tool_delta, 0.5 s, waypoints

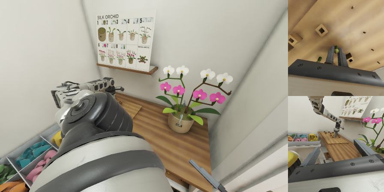R 99 343 89, -60 -2 80, 73 -42 54, 110. L -237 488 586, 0 100 0, 24 0 -97, 13. Base. Head 67 34. Camera 523, 0 56 83, 100 0 0

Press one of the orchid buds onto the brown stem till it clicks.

L516512432500506501487
